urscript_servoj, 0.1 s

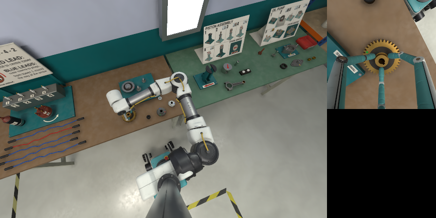R joints 95 15 -94 109 88 -86 -15, 509 87 29, 0 0 -100, -32 95 0, 40, tips 0 -26 199, 23 13 199, -23 13 199. Torso joints 281. Base. Camera 111 -28 960, 32 -15 -93, -43 -91 0
servoj([1.6611, 0.2647, -1.6394, 1.8972, 1.5373, -1.5071, -0.2648])
rq_move(196)
set_thumb([0.000, -0.026, 0.199])
set_index([0.023, 0.013, 0.199])
set_middle([-0.023, 0.013, 0.199])
set_torso([0.281])
set_base([0.000, 0.000, 0.0000])

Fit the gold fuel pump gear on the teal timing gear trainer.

rq_move(206)
set_thumb([0.000, -0.022, 0.198])
set_index([0.017, 0.010, 0.198])
set_middle([-0.017, 0.010, 0.198])
set_base([0.000, 0.000, -0.0001])
